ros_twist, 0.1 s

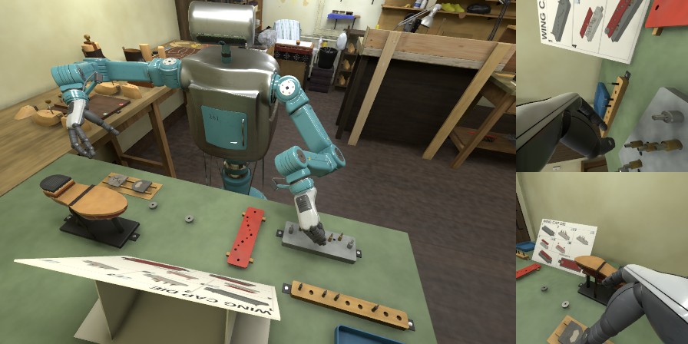R 492 -264 1045, -5 57 -82, 100 9 0, 96, tips 15 -12 123, 21 106 124, 4 106 125. L 559 439 938, -1 63 -78, -99 -13 -9, 7, tips 15 -31 124, 15 -63 126, 6 -43 73. Base. Camera 953 332 1478, -73 -16 -66, -26 97 6

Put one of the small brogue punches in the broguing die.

right_twist: {linear: {x: 0.000, y: 0.000, z: 0.000}, angular: {x: 0.00, y: 0.00, z: 0.00}}
right_gripper: {position: 0.096}
right_thumb: {thumb_x: 0.000, thumb_y: 0.000, thumb_z: 0.000}
right_index: {index_x: 0.000, index_y: 0.000, index_z: 0.000}
right_middle: {middle_x: 0.000, middle_y: 0.000, middle_z: 0.000}
left_twist: {linear: {x: 0.154, y: 0.172, z: 0.003}, angular: {x: -0.17, y: -0.04, z: -0.07}}
left_gripper: {position: 0.008}
left_thumb: {thumb_x: 0.000, thumb_y: 0.000, thumb_z: 0.000}
left_index: {index_x: 0.000, index_y: 0.000, index_z: 0.000}
left_middle: {middle_x: 0.000, middle_y: 0.000, middle_z: 0.000}
cmd_vel: {linear: {x: 0.000, y: 0.000}, angular: {z: 0.00}}
